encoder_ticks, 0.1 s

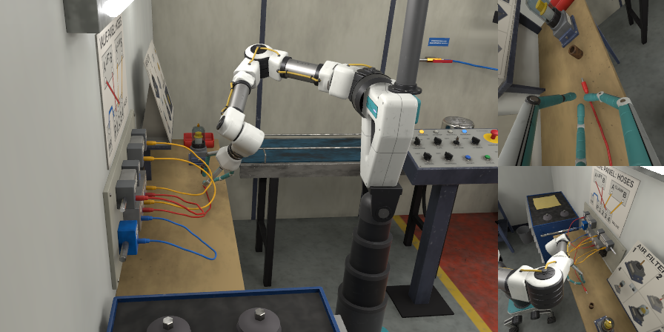R joints 99 32 -115 114 -126 97 132, 536 -218 930, 47 -51 -73, -49 53 -69, 17, tips 0 -18 200, 11 7 199, -12 6 200. Torso joints 387. Base. Camera 427 1265 1656, -2 -91 -41, -100 0 4
3179,2416,735,3340,618,3149,3548,17,0,-18,200,11,7,199,-12,6,200,387,0,0,2048

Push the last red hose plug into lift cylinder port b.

3156,2417,726,3318,597,3131,3549,16,0,-17,199,11,7,199,-12,7,200,387,0,0,2048
